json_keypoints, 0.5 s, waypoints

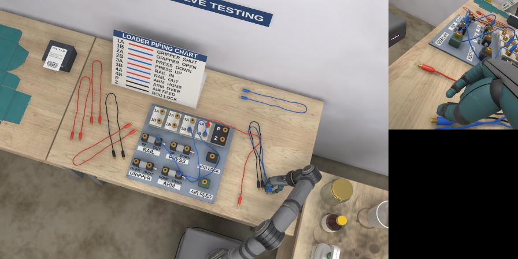R 418 -112 84, -37 3 -93, 9 100 0, 6, tips 13 26 104, 13 53 105, 5 37 62. Base. Camera 30 143 1957, 28 7 -96, 29 -96 2
{"arm": {"points": [462.3, -116.6, 194.9, 416.4, -125.2, 83.6, 418.7, -99.6, 83.6], "thumb": [12.8, 26.5, 104.4], "index": [13.2, 52.7, 105.0], "middle": [5.3, 36.8, 62.5]}, "base": [0.0, 0.0, 0.000]}

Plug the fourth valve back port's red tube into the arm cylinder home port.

{"arm": {"points": [503.3, -22.4, 144.3, 414.4, -27.9, 62.8, 416.6, -2.0, 62.9], "thumb": [13.0, 26.3, 104.4], "index": [13.1, 53.1, 105.1], "middle": [5.3, 36.6, 62.7]}, "base": [0.1, -0.3, 0.000]}
